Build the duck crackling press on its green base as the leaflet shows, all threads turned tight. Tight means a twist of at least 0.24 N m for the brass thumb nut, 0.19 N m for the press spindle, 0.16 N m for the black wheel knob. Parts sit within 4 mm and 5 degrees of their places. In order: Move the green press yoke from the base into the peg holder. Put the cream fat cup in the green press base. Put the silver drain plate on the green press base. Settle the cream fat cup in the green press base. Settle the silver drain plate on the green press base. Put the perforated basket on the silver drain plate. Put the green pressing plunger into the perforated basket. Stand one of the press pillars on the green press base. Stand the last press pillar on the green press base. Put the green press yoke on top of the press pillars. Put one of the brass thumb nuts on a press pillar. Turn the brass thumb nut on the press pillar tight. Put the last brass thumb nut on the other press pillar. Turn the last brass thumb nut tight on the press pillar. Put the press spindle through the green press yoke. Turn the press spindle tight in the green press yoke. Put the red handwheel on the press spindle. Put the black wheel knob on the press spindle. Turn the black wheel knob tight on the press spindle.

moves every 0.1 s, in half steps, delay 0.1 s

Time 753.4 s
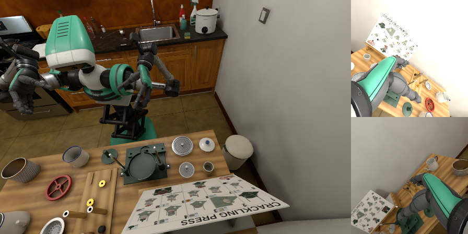C551 R369580347578537450439527425096t515488623i521606624m504606625r487607622l472604602e276603391 L453585350428540444433481572096t515512623i521394624m504394625r487393622l472396602e492639425

hold
L496508500500506496500
L490524498498514490500
L483544495497526481500
L475558491496536474500
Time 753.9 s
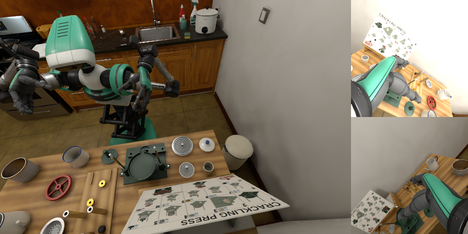C551 R369580347578536450439527425096t515488623i521606624m504606625r487607622l472604602e276603391 L452589350426543448437485576096t515512623i521394624m504394625r487393622l472396602e492640426

L471566491495540472500
L469568491495542472500
L471564491495540472500
L475554493495534476500
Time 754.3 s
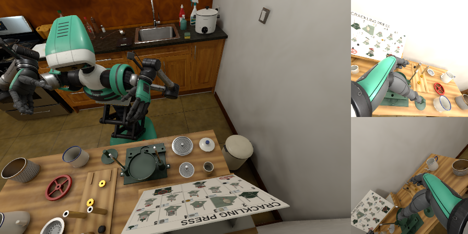C551 R369580347578537450439527425096t515488623i521606624m504606625r487607622l472604602e276603391 L446603349424557468460498592096t515512623i521394624m504394625r487393622l472396602e490648428

L480542496497524481500
L486528498498518486500
L492516499499510493500
L498506499499504497500
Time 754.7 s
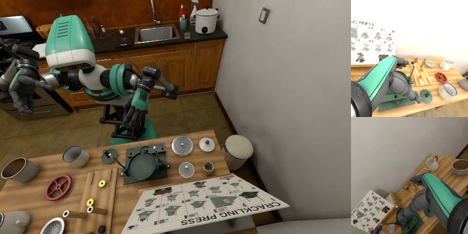C551 R369580347578537450439527425096t515488623i521606624m504606625r487607622l472604602e276603391 L442611348428566480477505597096t515512623i521394624m504394625r487393622l472396602e489650429

hold
hold
hold
R499494502 L499494502
R500482504e514502493 L501482503e500490496
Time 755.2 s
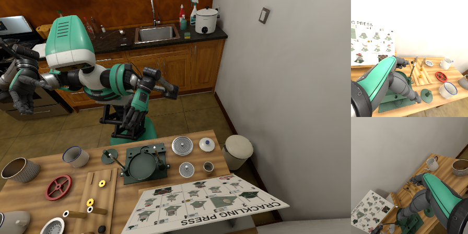C551 R369580347578537450439527425096t515488623i521606624m504606625r487607622l472604602e276603391 L442612348428567480478505597096t515512623i521394624m504394625r487393622l472396602e489651429

R501466507e521496492 L500468504e496478494
R501454507497500501500e521484498 L500454504e495466496
R502448505e521476503 L500448504498500499500e496456494
R501442503e523474502 L501440503e500450491
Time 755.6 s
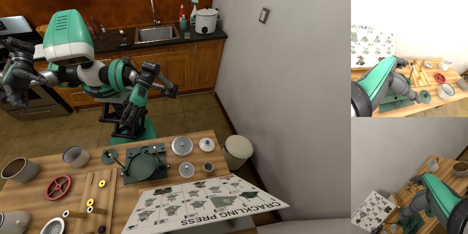C551 R369572348578536449439526425096t515488623i521606624m504606625r487607622l472604602e280602390 L442604349428566480478505597096t515512623i521394624m504394625r487393622l472396602e489646428

R500448500e520472504 L500446500e500452496
R499452497e515470506 L501452498e498454499
R501458498e512472508 L500458500e497458503
R500454500e512470508 L499454502e499454502
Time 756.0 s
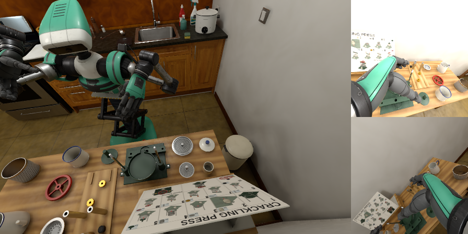C551 R369561348578536449439526425096t515488623i521606624m504606625r487607622l472604602e284595391 L442593349428566479478506597096t515512623i521394624m504394625r487393622l472396602e488636427

R500458500e510472507 L499458502e499458502
R498462499e512474508 L498460499e498460499
R499462497e513476506 L499460497e498460499
R499460497e515474506 L499460497e498460499
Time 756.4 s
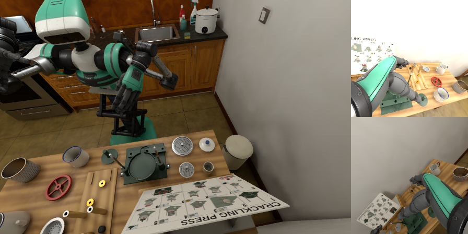C551 R369553348578536449439526425096t515488623i521606624m504606625r487607622l472604602e286590392 L442584349428566479478506597096t515512623i521394624m504394625r487393622l472396602e488627427

R501462498e515476505 L501464498e496464500
R501462498e518478504 L501462498e495464498
R499464497e521482503 L500462500502500501500e495464498
R499474497502500501500e520490504 L498472499e492472499
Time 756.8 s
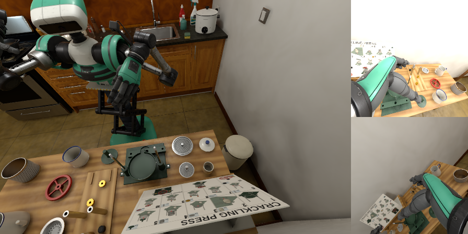C551 R369544348578536449439526425096t515488623i521606624m504606625r487607622l472604602e290584393 L442576349428566480478506597096t515512623i521394624m504394625r487393622l472396602e487618426

R499486497e522502501 L499484497e488486497
R499496497e519510497 Le492498494
hold
hold
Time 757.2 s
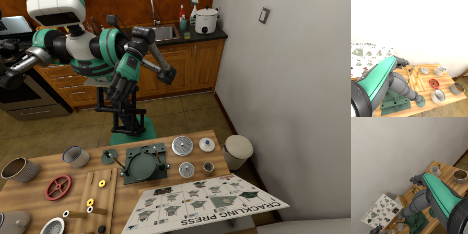C551 R369542347578537450439527425096t515488623i521606624m504606625r487607622l472604602e294584393 L442573348428566480478505597096t515512623i521394624m504394625r487393622l472396602e486615426

L500496500
hold
B501500503
B504500511
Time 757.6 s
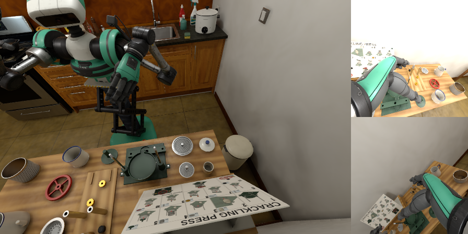C551 R369542347578537450439527425096t515488623i521606624m504606625r487607622l472604602e294585393 L442573348428566480478505597096t515512623i521394624m504394625r487393622l472396602e486615425

B510501524
B516502537
B521503550
B525503560
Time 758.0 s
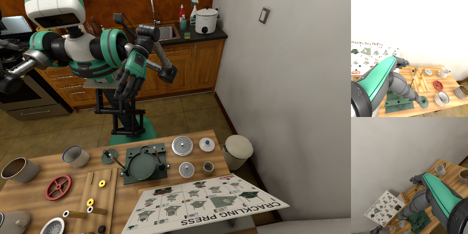C551 R377542343582537456445527421096t515488623i521606624m504606625r487607622l472604602e298585385 L450573350430566474470505595096t515512623i521394624m504394625r487393622l472396602e487615429

B529504569
B531505575
B532505578
B532505579
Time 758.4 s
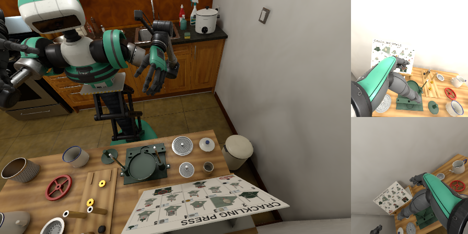C551 R401542335589537474463527411096t515488623i521606624m504606625r487607622l472604602e314585361 L471573356436566461451505587096t515512623i521394624m504394625r487393622l472396602e491615441

B532505577
B530504572
B527503565
B523503556
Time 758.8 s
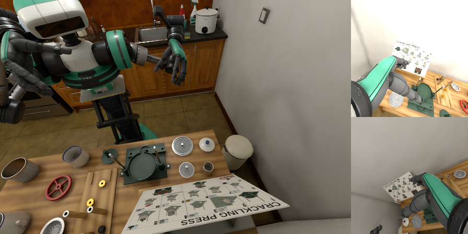C551 R428542331593537493483527405096t515488623i521606624m504606625r487607622l472604602e338584338 L492573367446566448434505575096t515512623i521394624m504394625r487393622l472396602e493615455

B518503544
B513502531
B507501517
hold
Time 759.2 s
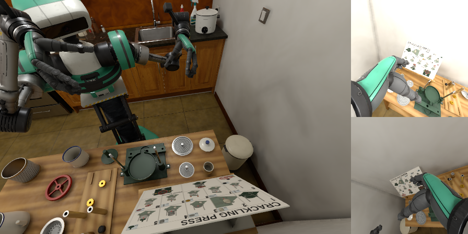C551 R443542332593537504494527404096t515488623i521606624m504606625r487607622l472604602e354584327 L502573375453566442425505566096t515512623i521394624m504394625r487393622l472396602e493615463

R495498502501500498500
hold
hold
hold
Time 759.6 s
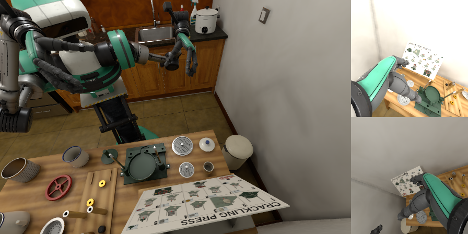C551 R443542333593536505494527404096t515488623i521606624m504606625r487607622l472604602e356585326 L502573376453566442425505566096t515512623i521394624m504394625r487393622l472396602e492615464

hold
Lr500502500
Li501500500m501500500r500520501l501508504
Li502500500m502500500r501551487l503537506
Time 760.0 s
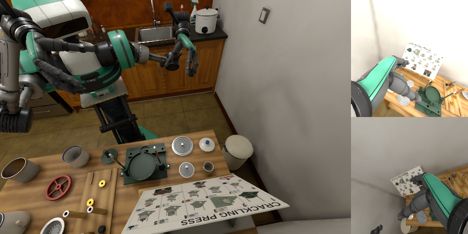C551 R443542332593536505494527404096t515488623i521606624m504606625r487607622l472604602e355585326 L502573376453566442425505566096t515512623i521394624m504394625r487395622l472396602e493615464

Li502500500r502562458l507561486
Lr502542447l506553460
Lr502516462l505527456
Lr501502486l501504474
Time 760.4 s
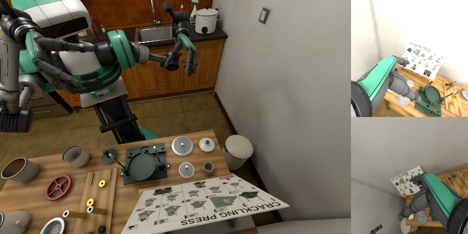C551 R443542332593536505494527404096t515488623i521606624m504606625r487607622l472604602e355585326 L502573376453566442425505566096t515512623i523394624m506394625r489460576l479461579e493615464

Lr500500498l500500491
L498504499t500498501i501506501m500503500r500499496l500499494
L492522492502504496500t500492501i501511501m500508500l500500496
L485548485502508495500t500489501i500514501m500512500
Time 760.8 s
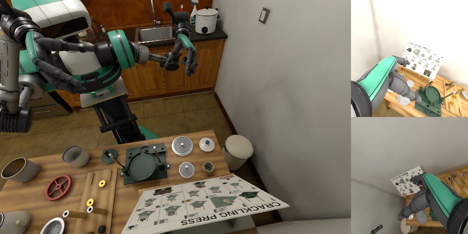C551 R443542332593536505494527404096t515488623i521606624m504606625r487607622l472604602e355585326 L502574376453567442425505566096t515511623i524398625m506395625r490460568l479461561e492615464

L476576476504514491500t500488501i500512500m500512500
L470594469505518489500t500488500i500510500m500512500
L467604466506520487500t500489500i500504500m500510500
L467606466506518487500t500495500i500503500m500505500
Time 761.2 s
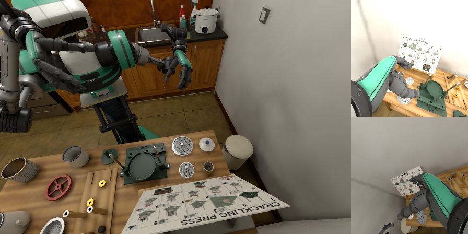C551 R443542332593536505494527404096t515488623i521606624m504606625r487607622l472604602e355585326 L497591370452572449433508574069t515496625i524414626m506411625r490460566l479461560e487624464

L466604468506518487500t500496500i500502500
L466604468508518488500t500484499i499509499m500507499r500500498l500500498
L467604466508518488500t500496500i500502500m500503500r499500500l500500499
L467604466506518487500t500502500i500498500m501500500r500500501l501500500
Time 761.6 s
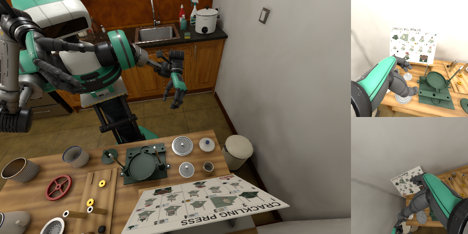C551 R443542332593536505494527404096t515488623i521606624m504606625r487607622l472604602e355585326 L490613364453578459445510583051t515484624i523420625m506418625r490460565l479461559e480632466

L467604466506518487500t500508500r500500501l500500501
L466606468506518487500
L468606468506518487500
L469604466506518487500
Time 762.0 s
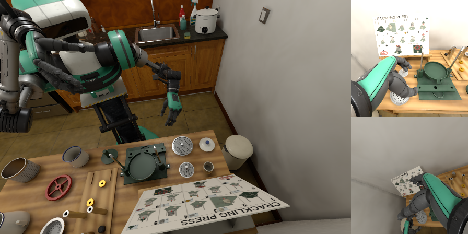C551 R443542332593536505494527404096t515488623i521606624m504606625r487607622l472604602e355585326 L483636357455584469458510590060t515490624i524416625m507416625r490460566l478461560e475635468

L467604466506518487500
L467604466506518487500
L467606466506518487500
L469602466504516486500
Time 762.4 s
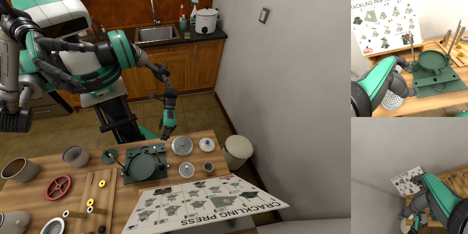C551 R443542332593536505494527404096t515488623i521606624m504606625r487607622l472604602e355585326 L476658350459589479471509595060t515491624i524416625m507416625r490460566l478461560e473638465

L472590470503514488500
L478576475504512491500
L484556482503510493500
L488538488502506495500
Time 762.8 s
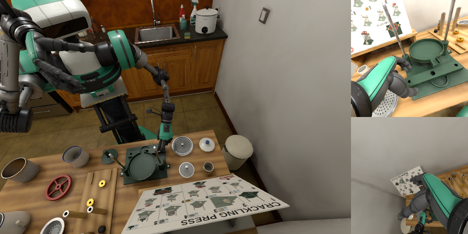C551 R443542332593536505494527404096t515488623i521606624m504606625r487607622l472604602e355585326 L470677345464592486482508598060t515491624i524416625m507416625r490460566l478461560e472641459

L494518493
hold
hold
hold
hold
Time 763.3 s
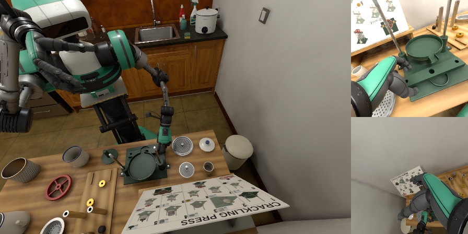C551 R443542332593536505494527404096t515488623i521606624m504606625r487607622l472604602e355585326 L469680344466593487484508598060t515491624i524416625m507416625r490460566l478461560e471642457

hold
L493506497t500496500i500503500m500503500
L484514493499500497500t500493500
L482522492t501479498i499510500m499509499r500500498l501499498
L484526493t500497500i500502500m500501500r500499500l501500500
L489524495t500504500m500500501r500500501
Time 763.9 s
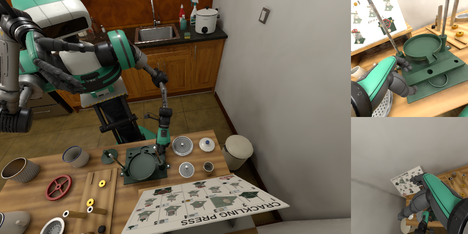C551 R443542332593536505494527404096t515488623i521606624m504606625r487607622l472604602e355585326 L467683342467593487484508598048t515482624i523420625m507420625r490460566l478461559e469643456

L495518498t499510501m500498501r500500501
hold
L498504499
hold
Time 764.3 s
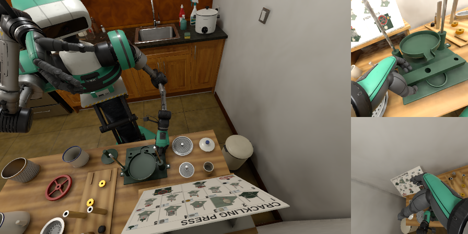C551 R443542332593536505494527404096t515488623i521606624m504606625r487607622l472604602e355585326 L465687342467593487484508598051t515486624i523420625m506420626r490460566l479461559e468644456

hold
Lt500496500i500503500m500503500
Lt500490500i500508500m500509500
Lt500487500i500512500m500513500
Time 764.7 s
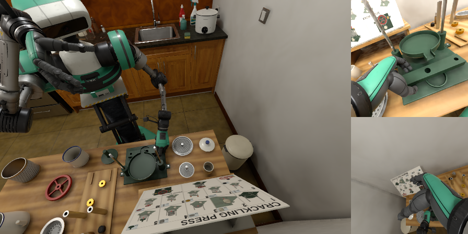C551 R443542332593536505494527404096t515488623i521606624m504606625r487607622l472604602e355585326 L465687342467593487484508598048t515485625i524421625m506422626r490460566l479461559e468644456

Lt500488500i500512500m500512500
Lt500497499i500501500m500502499
Lt501484495i499505498m500506496r500500498l500499498
Lt503470489i498512496m499512494r500500497l500500497
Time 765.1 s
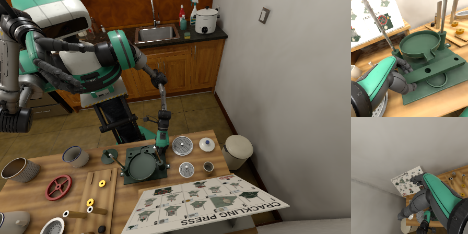C551 R443542332593536505494527404096t515488623i521606624m504606625r487607622l472604602e355585326 L465687342467593487484508598033t515478625i524429626m506430626r490460566l479461559e468644456

L500498500t504466487i498516495m499516493r500500497
Lr500500497l501500497
Lt504467487i499518495m500519493r500500497
Lr500500497l501499498
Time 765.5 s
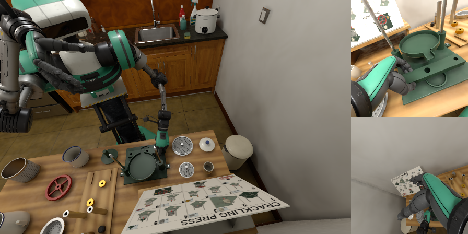C551 R443542332593536505494527404096t515488623i521606624m504606625r487607622l472604602e355585326 L465687342467593487484508598030t515474624i523429625m506429625r490460562l479461556e468644456

Lr500500497l500500498
hold
Lt504466487r500499497l500500498
hold
hold
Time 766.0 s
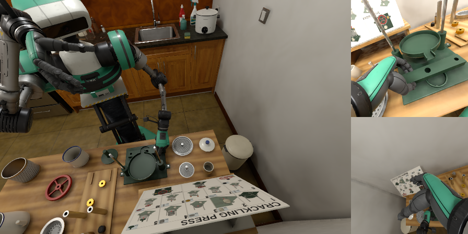C551 R443542332593536505494527404096t515488623i521606624m504606625r487607622l472604602e355585326 L465687342467593487484508598030t515475624i524430625m507430625r490460558l479460553e468644456

L499496502r499499499l500499499
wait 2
Lr500499499l500499499
hold
L501498503
L500498509
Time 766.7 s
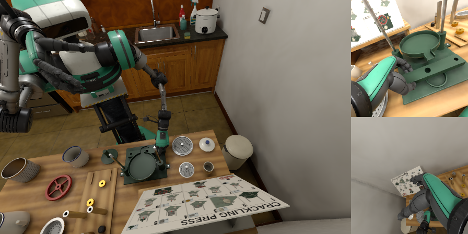C551 R443542332593536505494527404096t515488623i521606624m504606625r487607622l472604602e355585326 L465687342467593487484508598030t515475624i524430625m507430625r490458556l478458551e468644456

L502498516
L503498523
L502498525
L503498523
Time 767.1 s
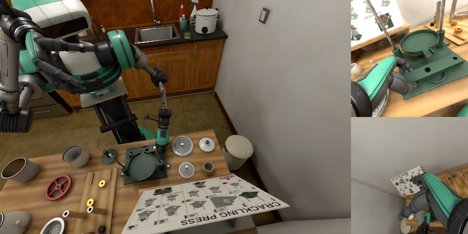C551 R443542332593536505494527404096t515488623i521606624m504606625r487607622l472604602e355585326 L466687345467593487484508598030t516475624i524430625m507430625r490458556l478458551e468644459

L502498516
L503498512
L501498507
hold
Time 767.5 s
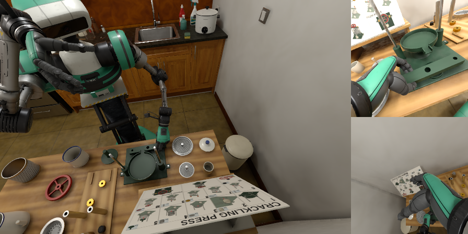C551 R443542332593536505494527404096t515488623i521606624m504606625r487607622l472604602e355585326 L466687348467593487484508598030t516475624i524430625m507430625r490458556l478458551e468642462

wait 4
Lt501482495i499509498m499509497
Lt501500500i500501500m500501500
Lt500501500i500499500m500499500
Lt500501500i500498500m500498500
Lt500501500i500498500m500498500
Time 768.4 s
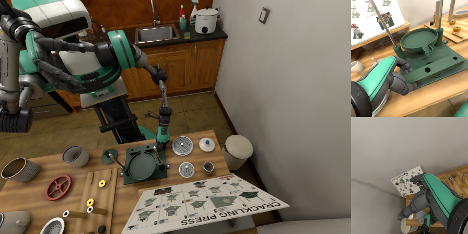C551 R443542332593536505494527404096t515488623i521606624m504606625r487607622l472604602e355585326 L466687349467593487484508598034t516478624i524429625m507430625r490458556l478458551e468642463

Lt500501500i500497500m500497500
Lt499507500i500494500m500494500r500500503l500501503
Lt499506500i500496500m500495500r500501504
Lt499504500i499498500r500502508l501502506
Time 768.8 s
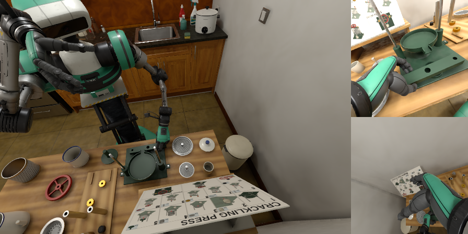C551 R443542332593536505494527404096t515488623i521606624m504606625r487607622l472604602e355585326 L466686349467593487484508598043t516482625i524424625m507424625r490458558l478459552e468642463

Lm499499500
Ll500500503
Lr500500502l500500502
L496500500r500500502l500500502
